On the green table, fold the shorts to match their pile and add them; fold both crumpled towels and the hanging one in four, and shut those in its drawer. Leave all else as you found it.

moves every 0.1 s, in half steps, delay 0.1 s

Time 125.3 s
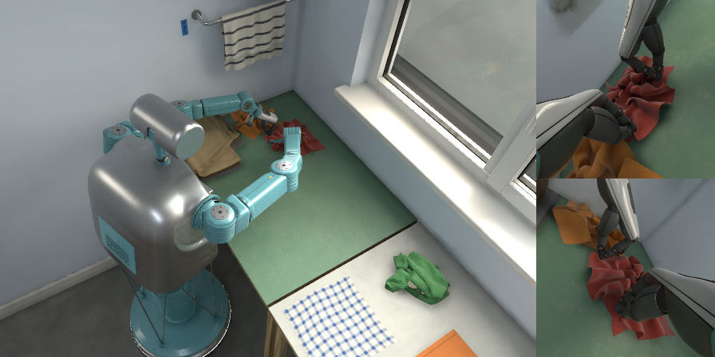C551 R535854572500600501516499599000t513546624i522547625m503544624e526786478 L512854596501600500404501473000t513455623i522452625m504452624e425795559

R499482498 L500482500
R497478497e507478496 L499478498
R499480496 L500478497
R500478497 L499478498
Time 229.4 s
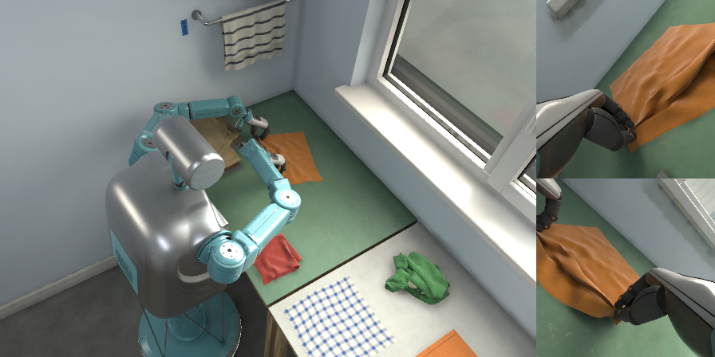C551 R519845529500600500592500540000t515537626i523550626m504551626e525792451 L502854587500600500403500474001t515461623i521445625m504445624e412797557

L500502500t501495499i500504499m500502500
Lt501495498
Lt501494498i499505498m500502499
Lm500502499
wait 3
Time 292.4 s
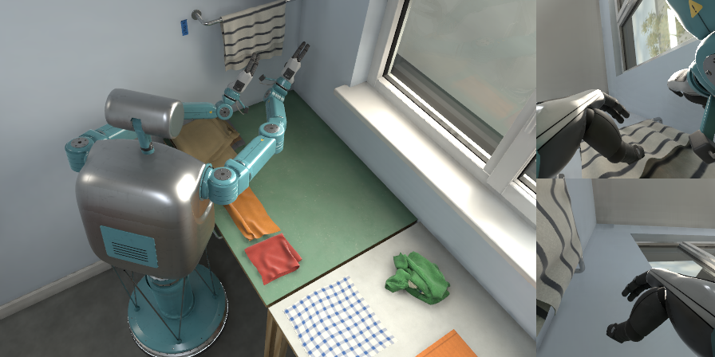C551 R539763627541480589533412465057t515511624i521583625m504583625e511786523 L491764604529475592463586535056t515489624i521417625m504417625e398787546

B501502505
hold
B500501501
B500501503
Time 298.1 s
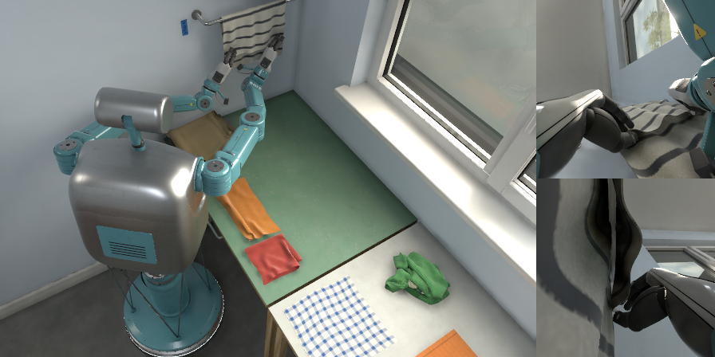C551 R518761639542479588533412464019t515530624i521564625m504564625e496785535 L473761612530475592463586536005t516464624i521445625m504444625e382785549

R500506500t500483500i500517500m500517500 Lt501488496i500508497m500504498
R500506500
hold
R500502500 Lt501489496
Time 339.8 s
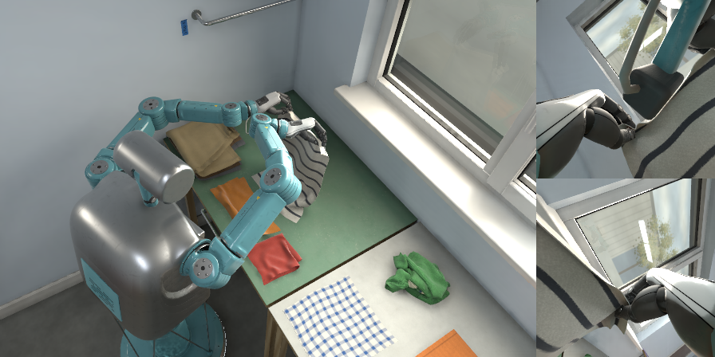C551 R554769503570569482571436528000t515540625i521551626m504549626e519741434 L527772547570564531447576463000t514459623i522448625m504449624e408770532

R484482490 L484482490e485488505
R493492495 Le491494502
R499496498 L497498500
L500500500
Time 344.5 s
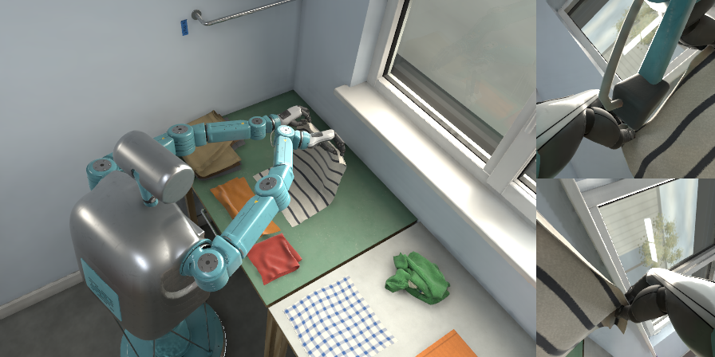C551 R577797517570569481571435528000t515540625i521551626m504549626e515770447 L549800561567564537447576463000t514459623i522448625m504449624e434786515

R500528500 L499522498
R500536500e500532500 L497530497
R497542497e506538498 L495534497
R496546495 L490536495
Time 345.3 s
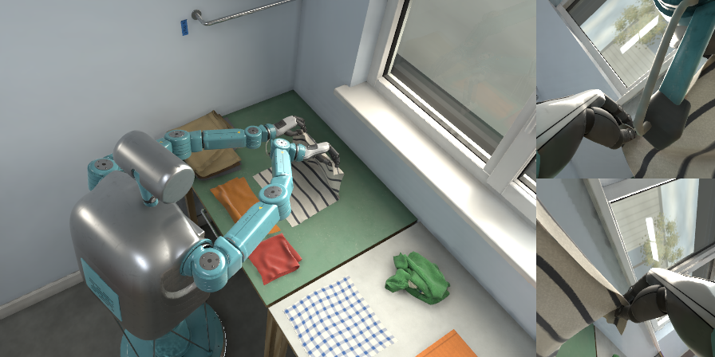C551 R572813514570568481571435529000t515540625i521551626m504549626e518780444 L543813557568566532445575462000t514459623i522448625m504449624e427795519

R469538477 L468536478493506504500e459514525
R470538478 L469534479494504502500e463512521
R470538478500502503500 L469534479495502504500e466514516
R470536478 L469534479495502504500
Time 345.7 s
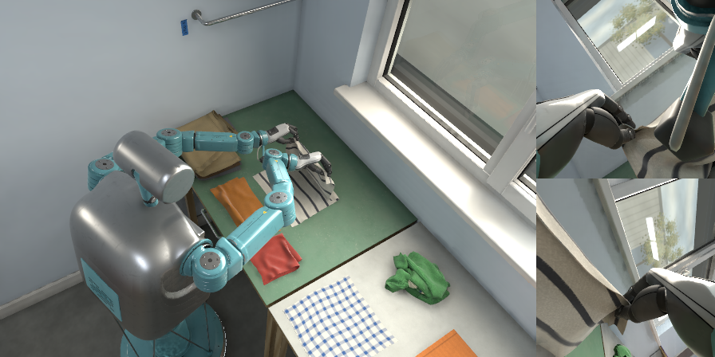C551 R566821510570569481571436528000t515540625i521551626m504549626e522782441 L537821552567569527443572460000t514459623i522448625m504449624e418799523

R469534479498500504500 L469532479495502504500
R469536479498500504500 L468534478495500507500
R470532478498500504500 L470532478495500507500
R472530480498502504500 L472530480498500507500
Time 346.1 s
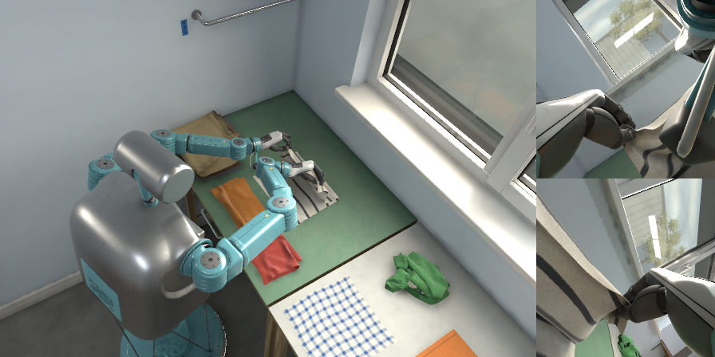C551 R560828505568570481572437529000t515540625i521551626m504549626e524786439 L530828547565572525440568458000t514459623i522448625m504449624e412802525

R474526483498502504500 L476524481500498506500
R480520486 L481518485498498504500
R488512489498500501500 L486512491
L493506495
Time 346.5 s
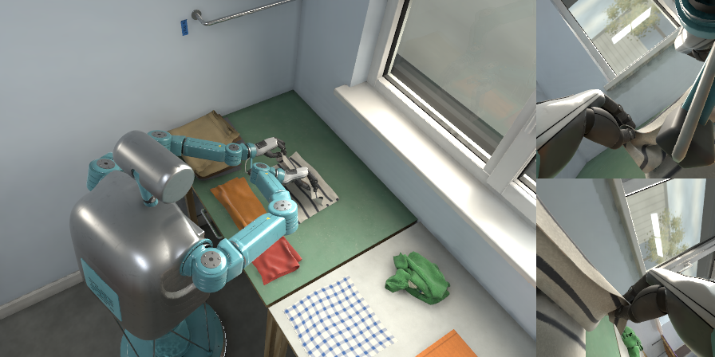C551 R555833502567571480574439529000t515540625i521551626m504549626e524788438 L526832544562574525438566457000t514459623i522448625m504449624e408805526

hold
hold
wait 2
R495504497501502502500 L495504497500502503500
R489508494503504503500 L489508494500504503500
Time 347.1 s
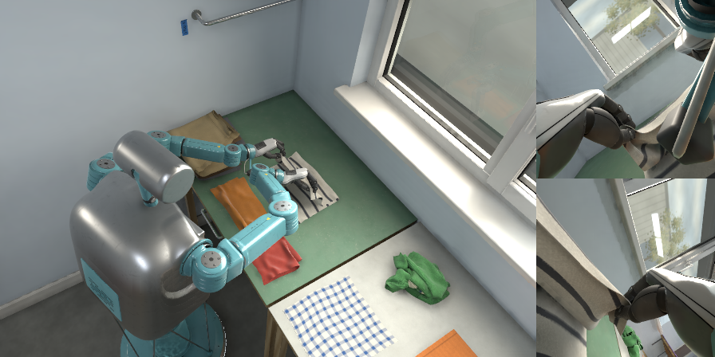C551 R555833502567572480574439529000t515540625i521551626m504549626e524788438 L525832544562574525438566457000t514459623i522448625m504449624e407805526

R482512489504504505500 L482512489500506506500
R480514486505506506500 L477516486500506506500e481492511
R477518483507506508500e502504496 L476518484498506507500
R476520481508506509500 L474522483499508508500
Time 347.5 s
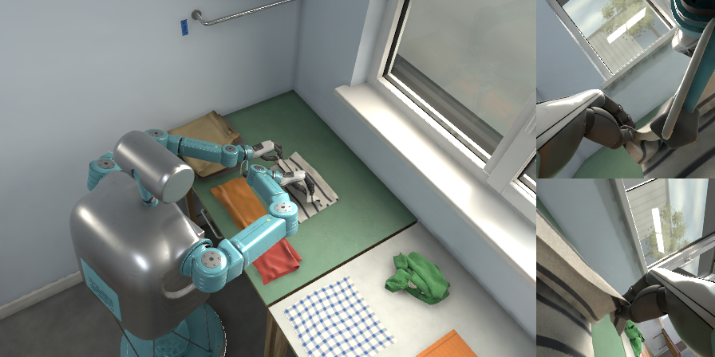C551 R551836499563575480577441524000t515540625i521551626m504549626e524790437 L521835541560577522434563459000t514459623i522448625m504449624e404803528

R474522480508508509500 L473524481498508510500
R474524480508508509500 L473526481498508510500
R474524483508508506500 L474524483498506510500
R477524483509506508500e501500502 L476526484499506511500
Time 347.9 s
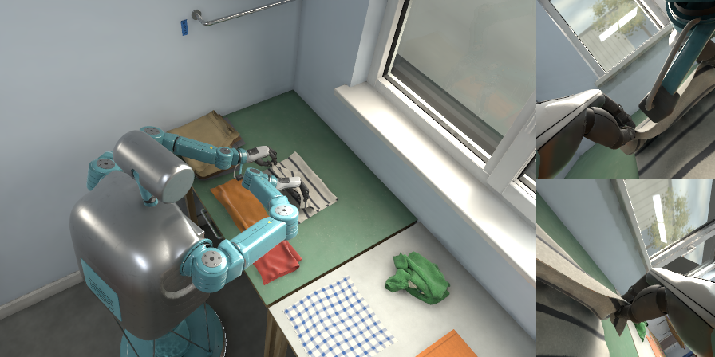C551 R546841495557580481582445517000t515540625i521551626m504549626e525793436 L516840537556581518428558463000t514459623i522448625m504449624e399803529

R477524483509506508500e503488503 L477526483499506511500
R479524481508506509500e503490500 L477526483499506511500
R479526481508506509500e502500499 L478524484498506510500
R481524485509504508500e502504496 L480524486498504510500
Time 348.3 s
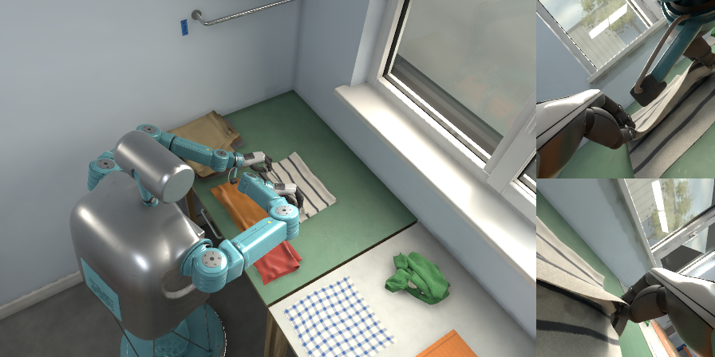C551 R541846491552584485585449510000t515540625i521551626m504549626e525792436 L510846533550585515422552465000t514459623i522448625m504449624e397802530

R485522489508504506500e502506496 L485520489499504508500
R489516491 L489514494500502506500
R495508494503502503500 L495508497500502503500
R499502498
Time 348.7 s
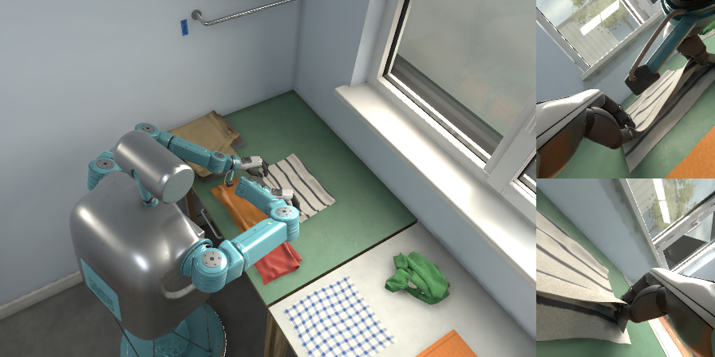C551 R538850489549586487587452506000t515540625i521551626m504549626e526793435 L507850531547588513419548467000t514459623i522448625m504449624e396801531

hold
hold
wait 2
Rt501516494i499490496m500495497 L500502500t502490496i498507497m500501499
R501502502t500503497i500503500m500506499 Lt501501500i499497500m500493501
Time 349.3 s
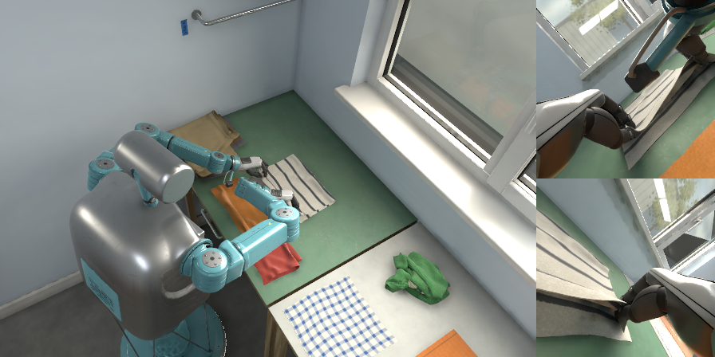C551 R538850489548587488588452505000t515540625i521551626m504549626e526793435 L507850531546588513419548467000t514459623i522448625m504449624e396801531

Rt500488499i500514500m500515499 L501502502t501513501i499486501m500488501
R503502500t500483499i499514499m500518500 L504500502t501517501i500484500m500483501
R503498500t500483500i499517499m500512499 Lt500515501i500486500
Rt500491500i500510500m500509500 L500498500i500493500
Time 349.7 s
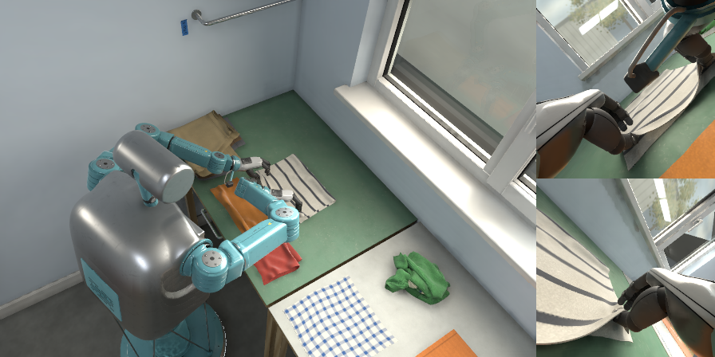C551 R538851489548587488588452505024t515526624i521565625m504565625e526793435 L508850531546588513419548467026t515474624i521433625m504433625e396801531

R499498498t500497500i500505500 L497498500
R495500497 L496498498
R488500495501496502500e503494500 L489500494503498500500
R481500493504492502500e506488498 L481500490504496502500
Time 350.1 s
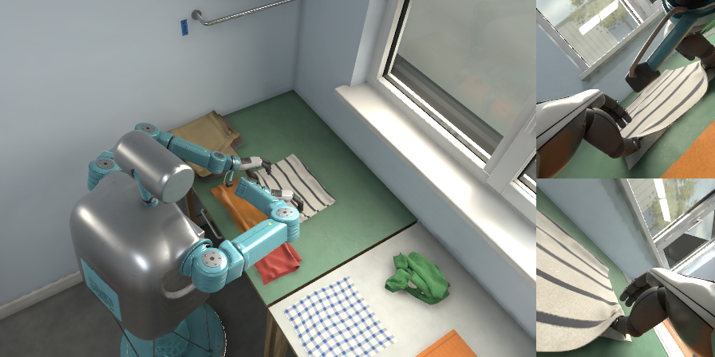C551 R537850488548587489588453506032t515523624i521570625m504570625e526793435 L507850531546588514419548467031t515477624i521430625m504430625e395801531

R474498488505488503500e510486494 L474498485505494503500
R468496485505484506500e515486490 L469496482505494503500
R469492482507482508500e518478487 L469496482503494503500
R471490482507482508500e519470486 L474492485501494504500
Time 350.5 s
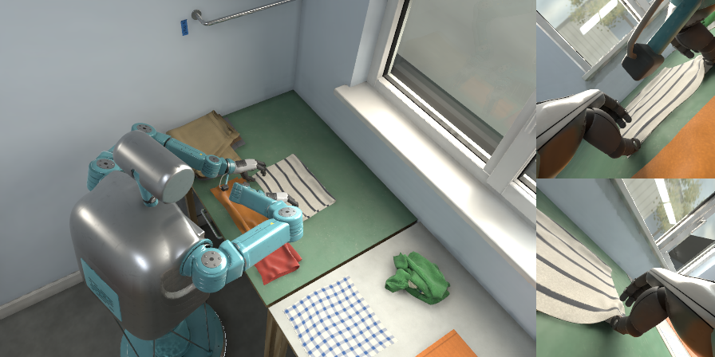C551 R531850486545589498588455514032t515523624i521570625m504570625e529789433 L500849528544588519419548465031t515477624i521430625m504430625e391802531

R476486481508480509500e523470480 L478486487498494507500
R480484483508480512500 L481482487497496508500
R483480486505480512500 L484480490497496508500
R484476488505480512500 L486478493497494508500
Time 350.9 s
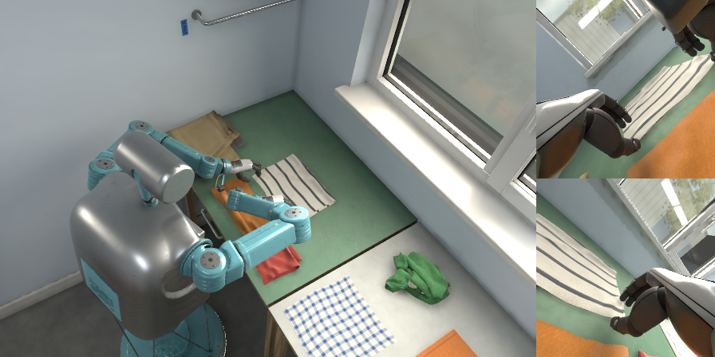C551 R526846483538592509589461524032t515523624i521570625m504570625e534783428 L496846525539590519418543461031t515477624i521430625m504430625e390799533

R487474488502480511500 L488476492495494510500
R490472488499480511500 L491472492494494511500e509468508
R491470487496480514500 L492468494494492511500e512464508
R494466487495480512500 L492466494495492512500
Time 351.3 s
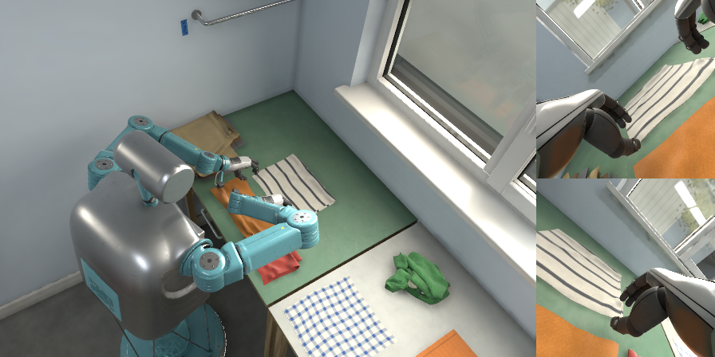C551 R523840480528595514587469538032t515523624i521570625m504570625e540778420 L494840523531594517418535455031t515477624i521430625m504430625e392793534

R498466486493482514500 L493466495495494512500
R499468487492484512500 L496466495494494511500
R499472490492486509500e514470467 L499472498495494510500
R499478493495490507500e509474477 L500478500495494507500
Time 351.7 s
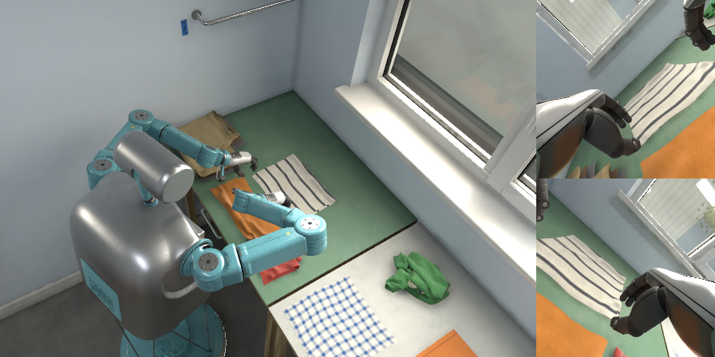C551 R522834477519598511584478550032t515523624i521570625m504570625e544771412 L492834522523596514417527450031t515477624i521430625m504430625e394787535

R500488497498494504500 L500488500
R502496499498498501500
hold
R500500500
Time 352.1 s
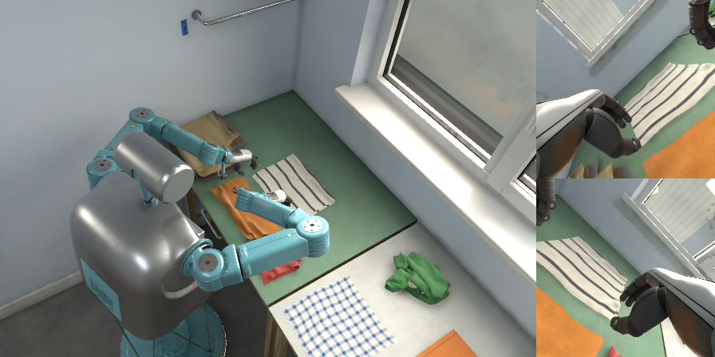C551 R522832477517598511583480552032t515523624i521570625m504570625e544769410 L492832522521597513418525449031t515477624i521430625m504430625e395786535

hold
B496502500
B485505499
B471510499
B459515498
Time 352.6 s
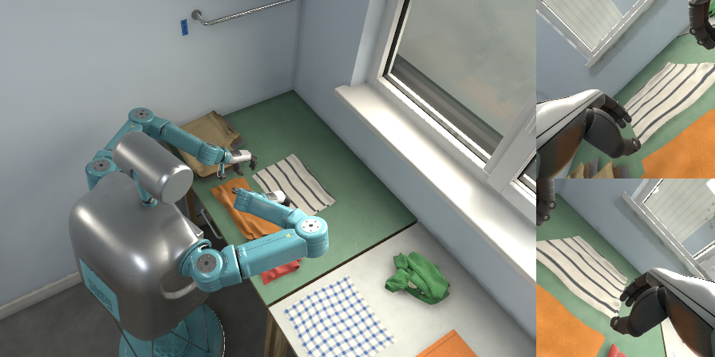C551 R519833475517598510583480552032t515523624i521570625m504570625e538769407 L489833520521597513418525449031t515477624i521430625m504430625e389786532

L496496498500500500500 B452517498
B453517498
B459514498
B471510498
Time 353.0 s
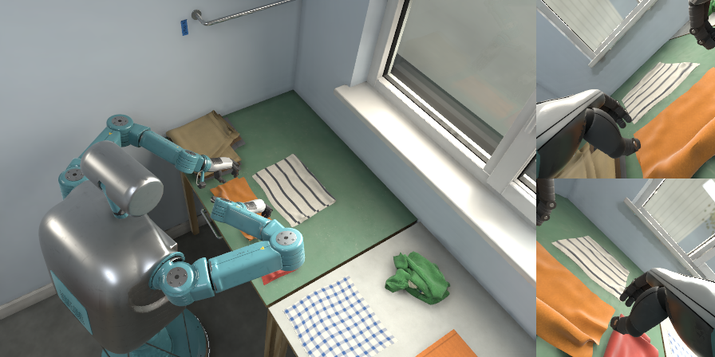C551 R500832463517598511583480551032t515523624i521570625m504570625e520769395 L470832509521597513418525449031t515477624i521430625m504430625e372786521

B486505499
L504504502
hold
hold
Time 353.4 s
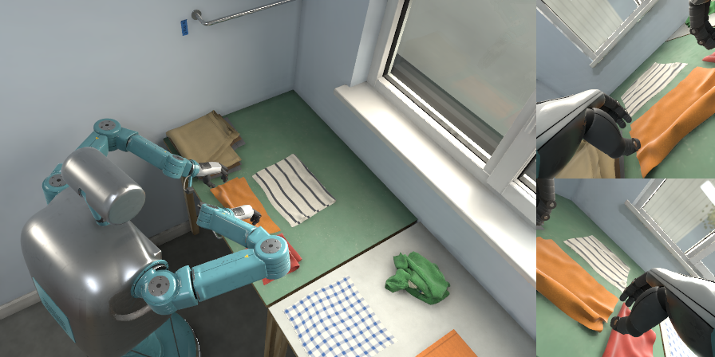C551 R495832460517598510584480551032t515523624i521570625m504570625e516770393 L466832506521597513417525449031t515477624i521430625m504430625e369786519

hold
hold
hold
L485500492502500496500t500501500i500499500m500499500
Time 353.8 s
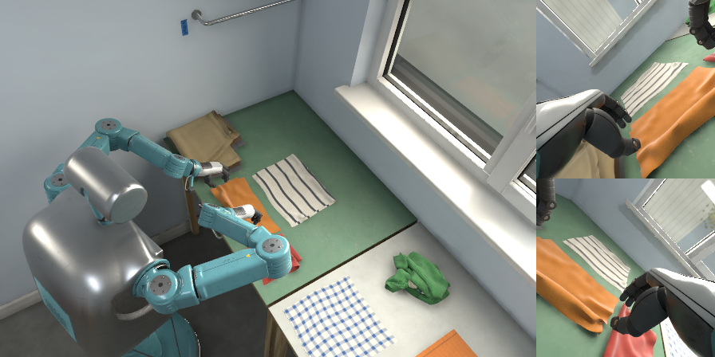C551 R495832460517598510584480551032t515523624i521570625m504570625e517769393 L466832506521597513417525449031t515477624i521430625m504430625e369786519

L467502481506502492500
L449506470508502488500m500499500
L440510465509502484500
L434516462512504481500e441532496
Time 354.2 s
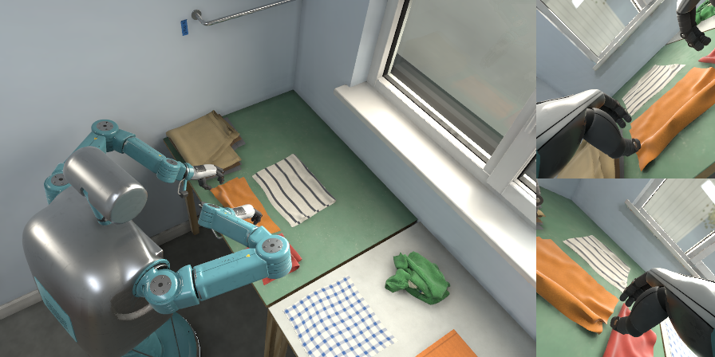C551 R495832460517598510584480551032t515523624i521570625m504570625e516769393 L458833501528594517419533452033t515477624i521429625m504429625e360791519

L433520463511504479500e438534493
L437524468511504477500e436538488
L444530473511506477500
L445538477513508475500
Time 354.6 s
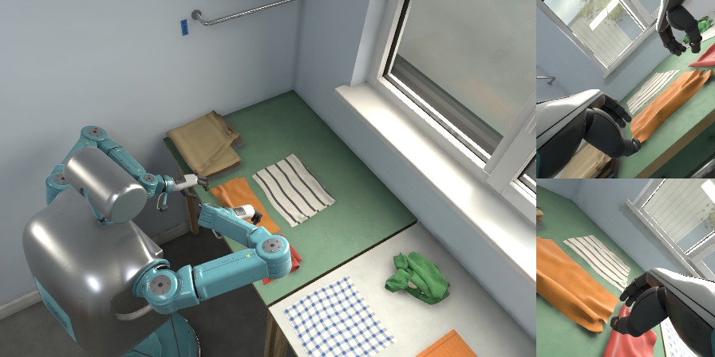C551 R495832460517598510584480551032t515523624i521570625m504570625e516769393 L445837494543587524424549458033t515478624i521429625m504429625e346798517

L443548481513508475500
L446556484514508474500
L451564487513510472500e444532470
L458568492511510474500e462528475
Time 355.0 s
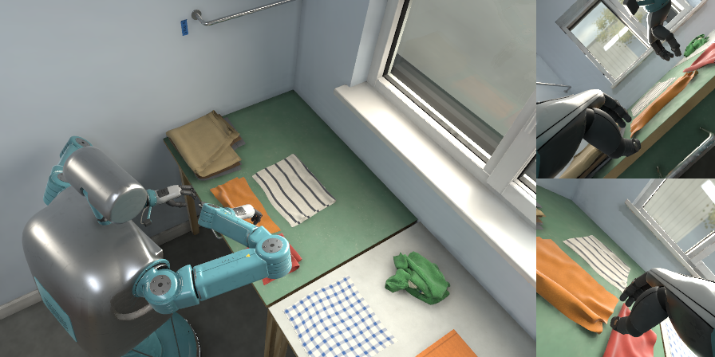C551 R495832460517598510584480551032t515523624i521570625m504570625e516769393 L434847490560575529433566467033t515478624i521429625m504429625e332806510

L468570494511510474500e482532476
L482568497511510474500e501536477
L496566501511508477500e520542480
L509568508510508478500e537546481
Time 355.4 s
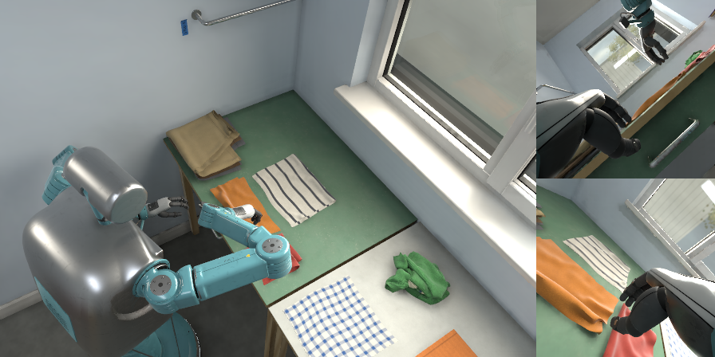C551 R495832460517598511584480551032t515523624i521570625m504570625e516769393 L429861489575560530445580478033t515478624i521429625m504429625e331814506

L522568515507506478500e549550480
L533564522506506479500
L537562523505504482500
L537550523505502485500
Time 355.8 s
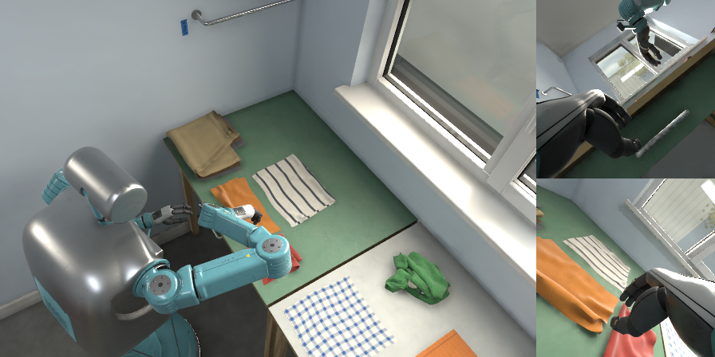C551 R495832460517598510584480551032t515523624i521570625m504570625e516769393 L434874492585545528457589485033t515478624i521429625m504429625e343825501

L529536517505500490500
L516520512502500496500
hold
hold
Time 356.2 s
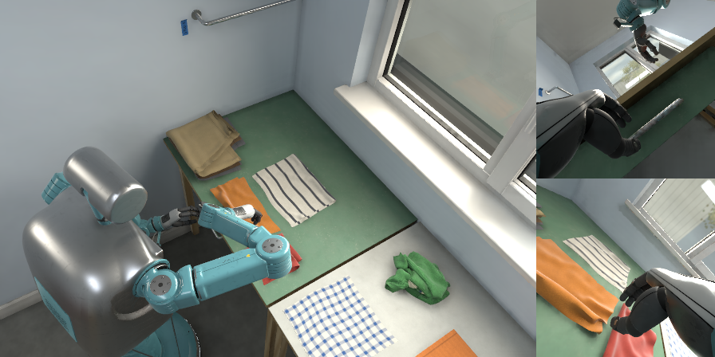C551 R495832460517598510584480551032t515523624i521570625m504570625e516769393 L440881496588539528463592488033t515478624i521429625m504429625e349829498

hold
L504498502t501499500
L511496504t501494499i500503499m500502499
L521496506t500498500i500502500m500502500
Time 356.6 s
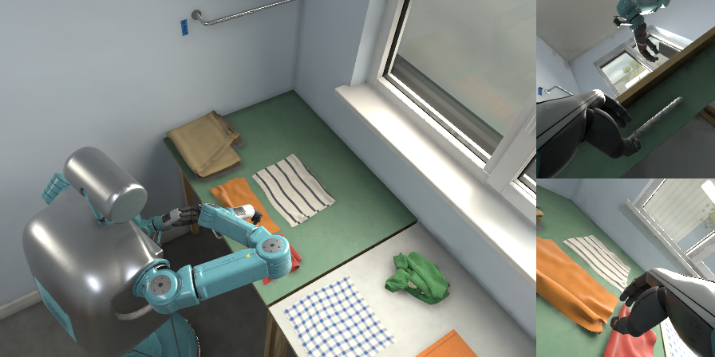C551 R495832460517598510584480551032t515523624i521570625m504570625e516769393 L441880496587539529463592487031t515476624i521429625m504430625e349829498

L525498507t500497500i500502500m500501500
L528500507t500492498i500505499m500502499
L528502507t500499500i499500500m500500501
L526508509t500496499i500503500m500502500
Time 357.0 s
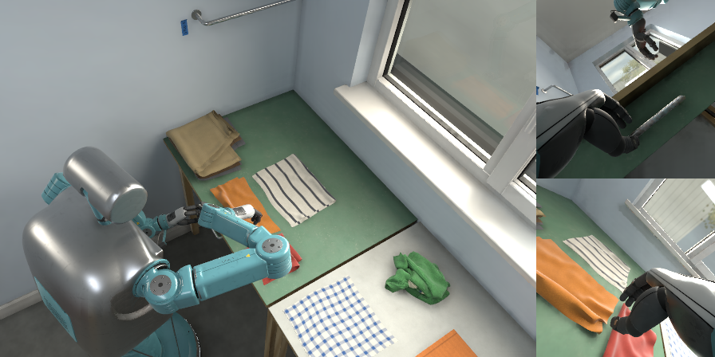C551 R495832460517598510584480551032t515523624i521570625m504570625e516769393 L446880498588539529463592488022t515470623i521434624m504432624e353829497

L524512509t500505501i500498501m500500501
L519512507t500504501
L514510504
hold
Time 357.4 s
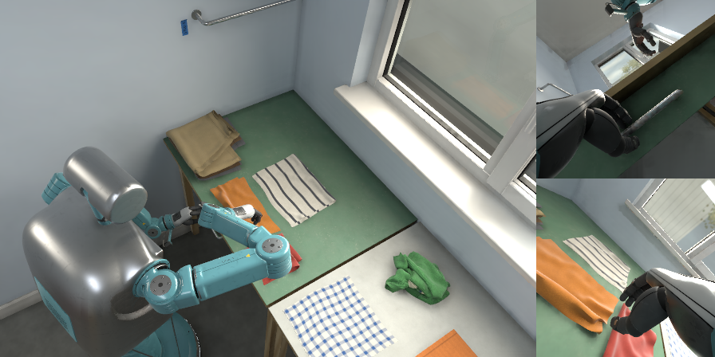C551 R495832460517598510584480551032t515523624i521570625m504570625e516769393 L450883499588539529463592488027t515474624i521432625m504432625e357831496

hold
L500500500
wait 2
Lt500495500i500505500m500505500
hold
Lt500495500i500505500m500505500
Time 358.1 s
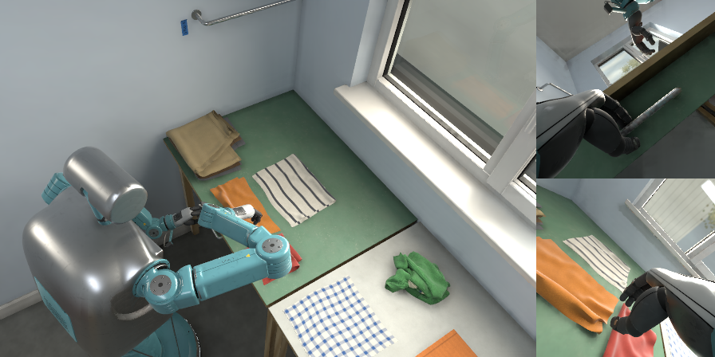C551 R495832460517598510584480551032t515523624i521570625m504570625e516769393 L451883499587539529463592487023t515473624i521434625m504434626e358831495

Lt500496500i500505500m500505500
Lt500496500i500505500m500505500
Lt500496500i500505500m500506500
Lt500496500i500506500m500506500
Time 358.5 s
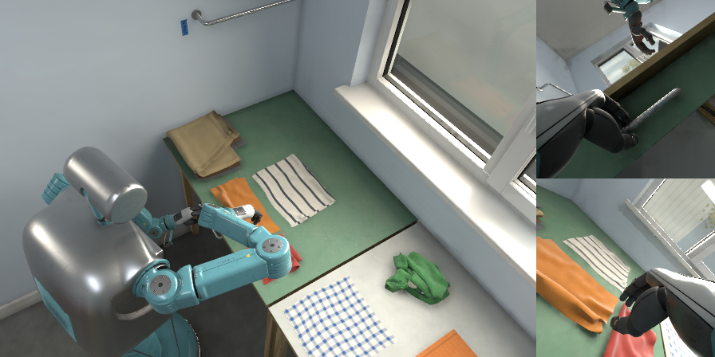C551 R495832460517598510584480551032t515523624i521570625m504570625e516769393 L451883499587539529463592488012t515467624i521440626m504440626e358831495

Lt500496500i500505500m500506500
Lt500496500i500506500m500506500
Lt500499500i500502500m500501500
Lt500493497i500505497m500501498
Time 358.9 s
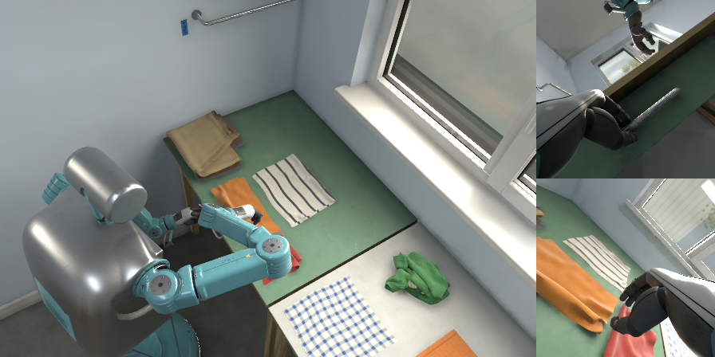C551 R495832460517598510584480551032t515523624i521570625m504570625e516769393 L451883499587539529463592487002t515464625i521446626m504448626e357831495

Lt502483493i499510495m500504497
Lt503473488i499516492m500507496
hold
Li496515493m500504498
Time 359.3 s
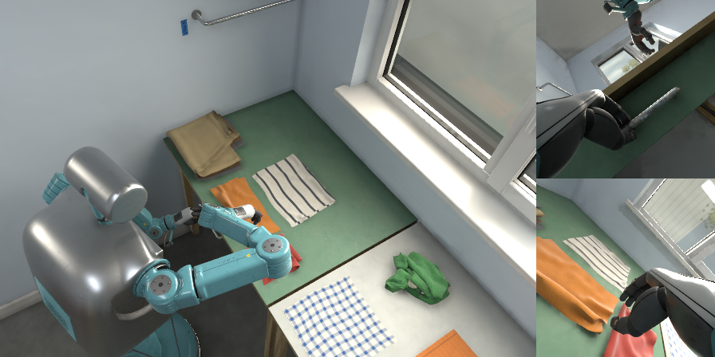C551 R495832460517598510584480551032t515523624i521570625m504570625e516769393 L451883500587539529463592487000t516460623i526449624m504452622e358831495

Li493512494
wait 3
Lt503477489
hold
hold
Lt504477489i493512493
hold
hold
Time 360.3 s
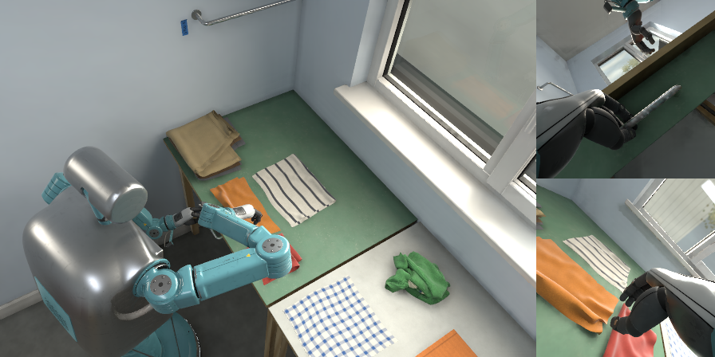C551 R495832460517598510584480551032t515523624i521570625m504570625e516769393 L451884499587539529463592487000t516458622i524451623m504454622e358831495

hold
L492496494
L482500489t506477490i495513494
L471500483
L463500477t506478490i495515493m501502499
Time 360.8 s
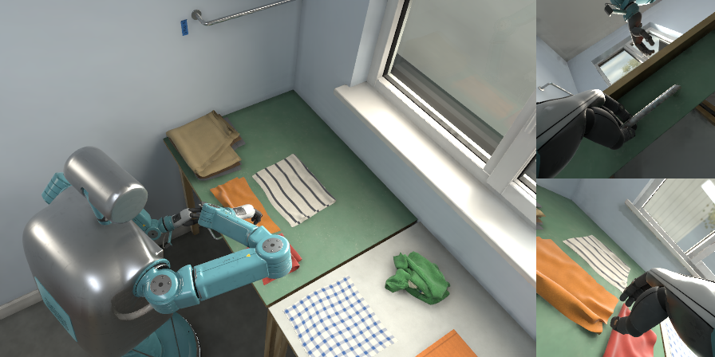C551 R495832460517598510584480551032t515523624i521570625m504570625e516769393 L448884498587539529463592487000t517457622i526450624m504454622e356832495

L459500472i493517492m501503499
L455498470
L454498472m500503499e473496505
L454498472
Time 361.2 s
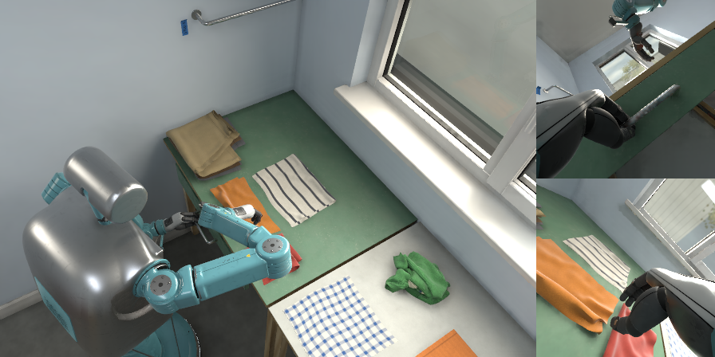C551 R495832460517598510584480551032t515523624i521570625m504570625e516769393 L439884492587539529463592487000t516457622i521449625m505454622e350831495

L454498472
L454498472
L454498472
L454498472
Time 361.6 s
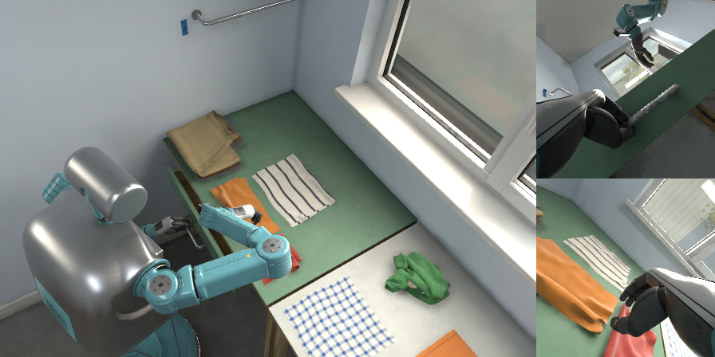C551 R495832460517598510584480551032t515523624i521570625m504570625e516769393 L430884487587539529463592487000t516457622i521449625m505454622e344831494

L454498472
L452500470
L452500470
L451498472
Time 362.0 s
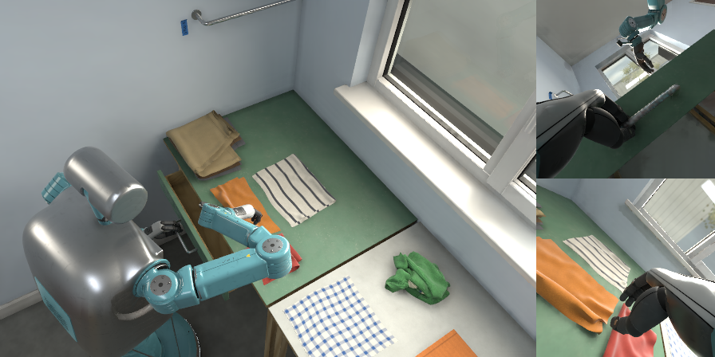C551 R495832460517598510584480551032t515523624i521570625m504570625e516769393 L421884481587539529463592487000t516457622i521449625m505454622e339831493

L451498472t503478490
L452500470i498517492
L452500470
L451498472e482498495
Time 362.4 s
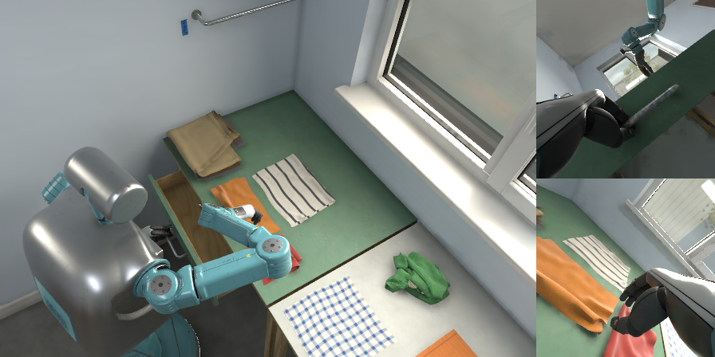C551 R495832460517598510584480551032t515523624i521570625m504570625e516769393 L412884475587539529463592487000t515456622i521449625m505454622e334831491

L454498472i498518491m500503498
L456498475t503477489
L466498480
L473498484
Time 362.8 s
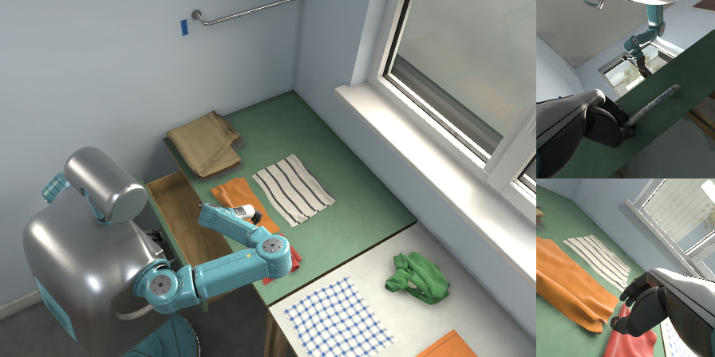C551 R495832460517598510584480551032t515523624i521570625m504570625e516769393 L404884470587539529463592487000t515457623i522449625m505455622e330831490

Lt504477489m500503499
hold
hold
L490498495t503479490i498516493m500502499
L482498489t503482492i498514494m500501499
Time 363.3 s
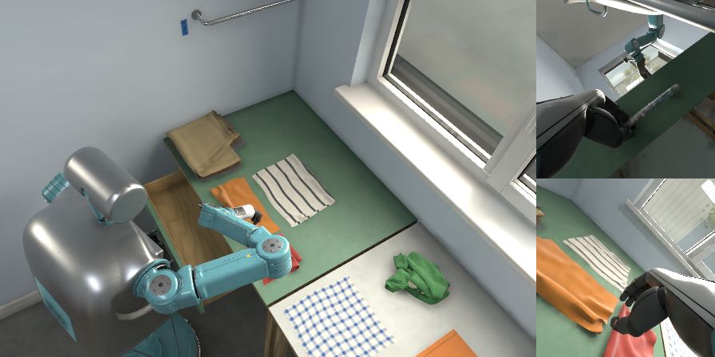C551 R495832460517598510584480551032t515523624i521570625m504570625e516769393 L402884469587539529463592487000t515457623i522449625m504455622e329831489

L478500487t503484494i499512495
L478498487t503486494i500512495m501500500
L478500487t503487495i498511495
L478500487t502488495i498511496m500499501
